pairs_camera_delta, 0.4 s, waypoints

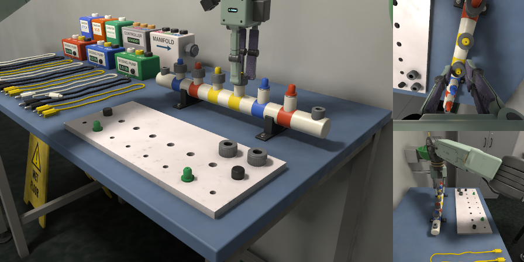R 87 -116 694, 1 90 43, 53 -37 76, 29. Base. Camera 1099, -2 -90 -43

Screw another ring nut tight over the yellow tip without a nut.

position x=+0 y=+4 z=+2 rotation rx=+0.1 ry=+0.4 rz=+0.2 grip=-7 | base forward=+0 left=-1 turn_left=+0.0
